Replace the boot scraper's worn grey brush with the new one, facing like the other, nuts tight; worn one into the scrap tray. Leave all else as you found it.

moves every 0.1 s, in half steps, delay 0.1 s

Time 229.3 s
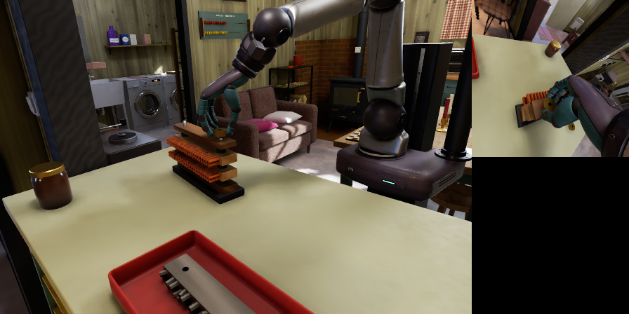C520 R487539411500600500401500510025t515528624i521568625m503568624r488563622l472565609e589465454

Rt501517495m501494498
hold
R498500501t501510498i499493499m501496499
R493500503t500502500i500499500m500499500
R483498497500498500500t500498500i500502500m499502500r500502500l500502500
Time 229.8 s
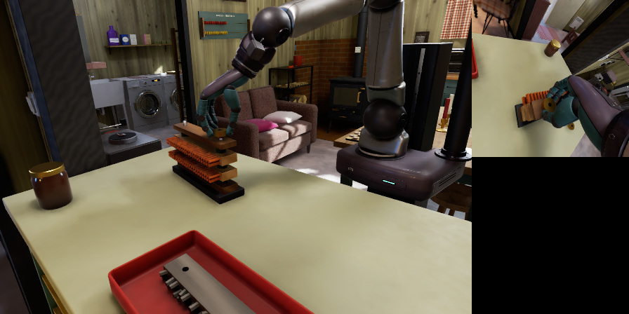C520 R487538411500600500401500511027t515526624i521568625m504568625r488563622l472565609e588465454

R471500481500492500500t500497500i500504500m499504500r500504500l500504500
R458500467500488500500t501494499i500509500m500509500r500512500l500511500
R445500473500486500500t501496499i500507500r500511500l500513500
R439500494498484501500t501498500m501505501r500510500
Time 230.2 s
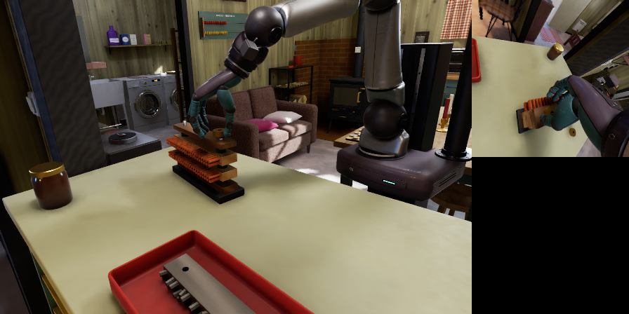C520 R481539406500600501400500505044t516516624i521575625m503575625r488573622l472575609e583466451

R446500521498484501500t500499500
R465498543498484501500
R491498555500484500500t498501500
R520498555500482500500t495500500
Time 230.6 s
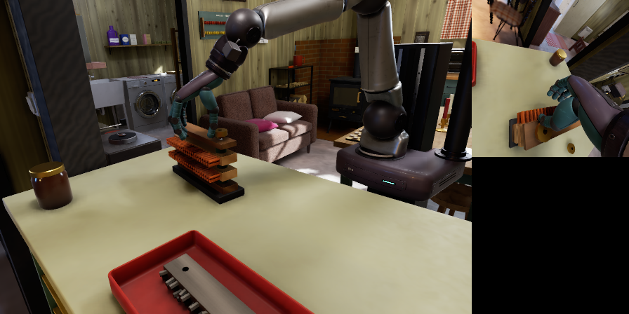C520 R473538410500600500400500496043t519519624i521577625m504577625r488578622l472579609e579467453

R546500540500482500500
R560502514500482500500t496495501
R558502481500484500500t498494501
R545500459500484500500
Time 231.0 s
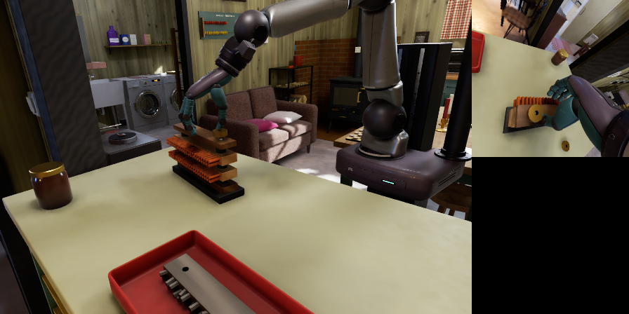C520 R481539414500600500401500485045t512517624i521577625m504577625r488578622l472579609e586465457

R521500441500484500500t502497500
R494500441500484500500
R467500454500484500500t504501500
R450500475498484501500t504504500
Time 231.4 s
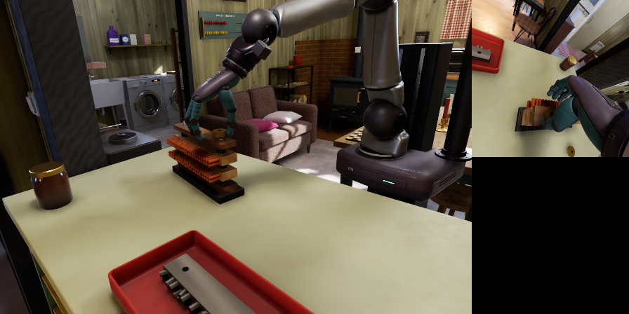C520 R482539404500600500403500476051t514511624i521577625m504577625r488578622l472579609e583466455

R445500506498484501500t503505500
R455498531498484501500t501506500
R478498551500484500500
R503498558500484500500t496502500
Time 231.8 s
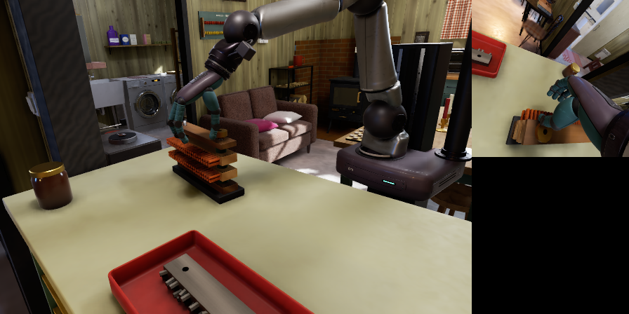C520 R474539406500600500406500467043t519519624i521577625m504577625r488578622l472579609e577467456

R533500551500484500500t495499500
R552500530500482500500t496495500
R563500501500482500500t498494500
R556500473500484500500t500494500
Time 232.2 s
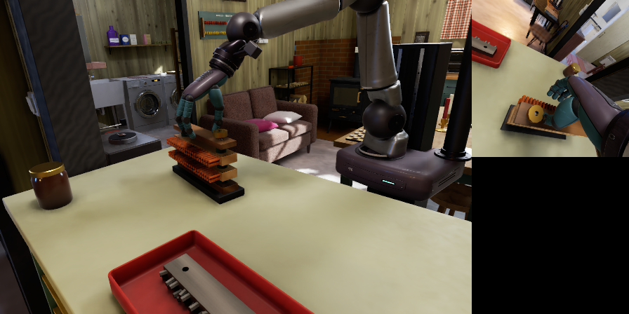C520 R480539413500600500410500457042t512519624i521577625m504577625r488578622l472579609e583465461

R538500449500484500500t502495501
R513500438500484500500t504497501
R484500443500484500500t505501500
R461500461498484501500t504504500
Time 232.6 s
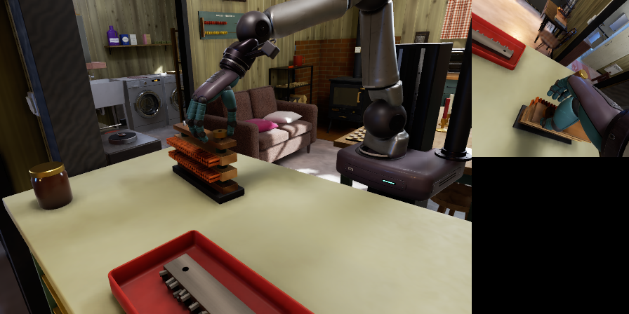C520 R484539403500600500414500449051t514511625i521577625m504577625r488578622l472579609e582466460

R448500489498484501500t502505500
R449500518500484500500t501505500
R464500541500484500500t498505500e466510525
R487500555500484500500t496503499
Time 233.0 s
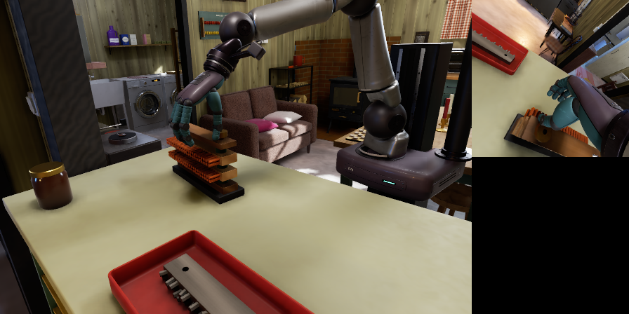C520 R476539403500600500419500441043t519519625i521577625m504577625r488578622l472579609e574468460

R517500558500484500500t495499500
R543500544498482501500t496496500
R560500518500482500500t498494500
R561500489500484500500t500494500
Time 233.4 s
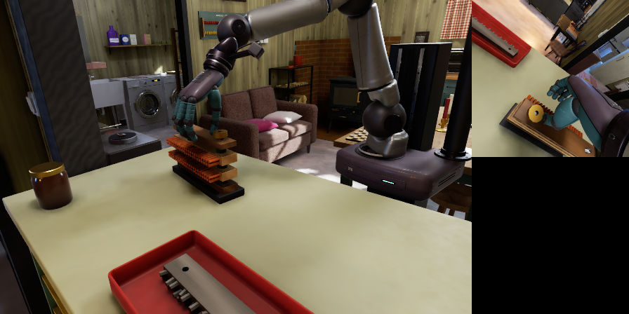C520 R480539411500600500426500433042t512520624i521577625m504577625r488578622l472579609e578467465

R550500461500484500500t502495500
R531500443500484500500t504497501
R500500440500484500500t505501501
R474500450500484500500
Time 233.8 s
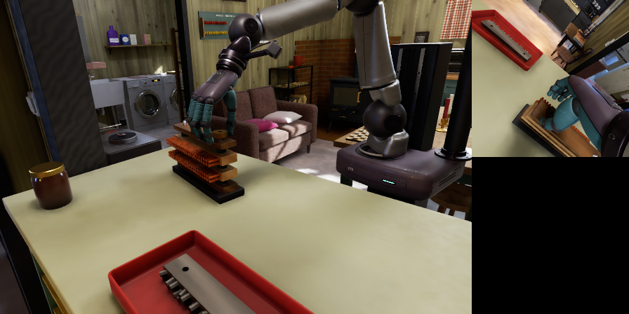C520 R486539403500600500433500426051t514511625i521577625m504577625r488578622l472579609e578466465

R454500473499484498500t502506500
R449500500500484500500t500506500
R454498529498484501500t498505500
R472498549498484501500t496502500
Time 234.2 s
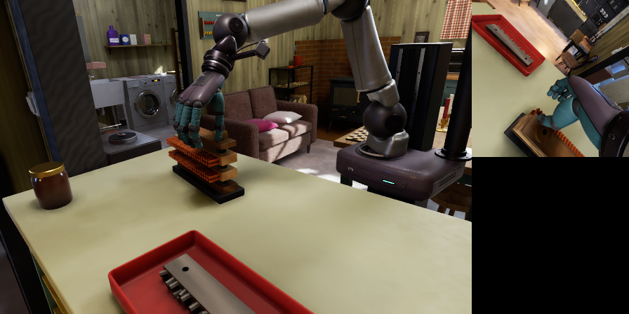C520 R478540400500600500440500420043t519519625i521577625m504577625r488578622l472579609e569470465

R500500560498484501500
R529500555500484500500t496497500
R553500537500482500500t498495500
R564500509500482500500t500494500
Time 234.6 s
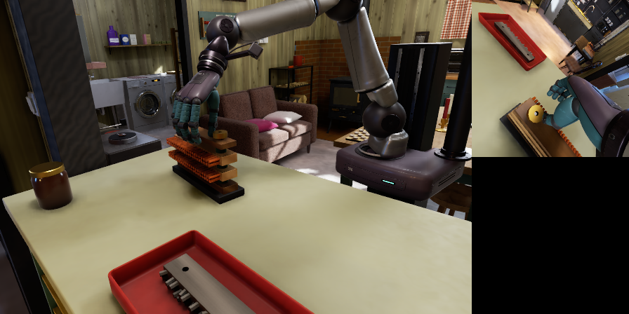C520 R480540409500600500448500415042t512520624i521577625m504577625r488578622l472579609e571469469

R560500478500484500500t503495500
R545500454500484500500t504497500
R518500440500484500500t505500500
R490500443500484500500t503503500
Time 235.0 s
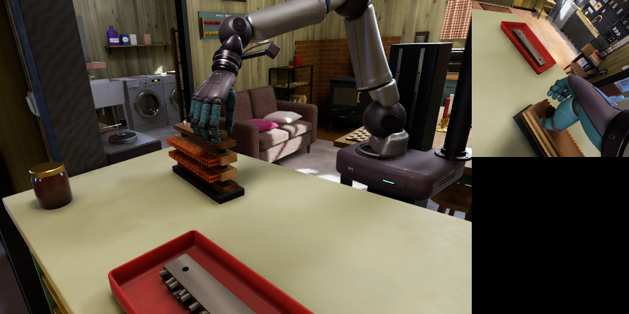C520 R489540403500600500457500410050t515512624i521577625m504577625r488578622l472579609e574468469

R464500457500484500500t502504500
R450500484500484500500t500505500
R447498514500484500500t499504500
R460500541500484500500t497502500
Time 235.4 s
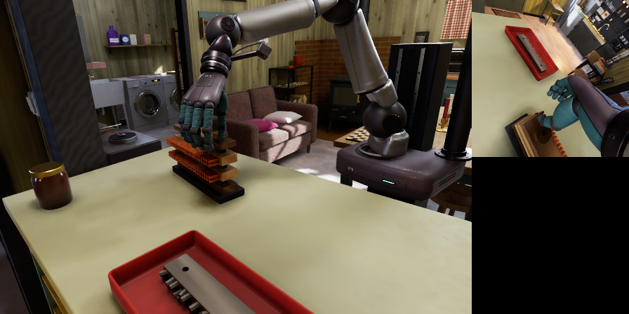C520 R482540398500600500466500406044t519518624i521577625m504577625r488578622l472579609e564473468

R484498559500484500500t496500500
R512500563500484500500t496498500
R543500553500484500500t498496500
R555500540500486500500t500495500
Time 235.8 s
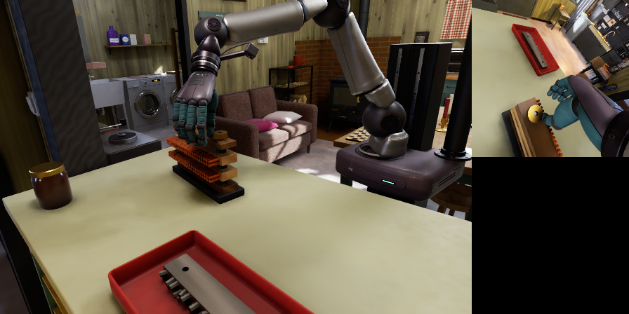C520 R481540407500600500475500403041t512521624i521577625m504577625r488578622l472579609e564473472

R548498526t502494501
R528498517t504496501
Rt502499500
Rt501501500
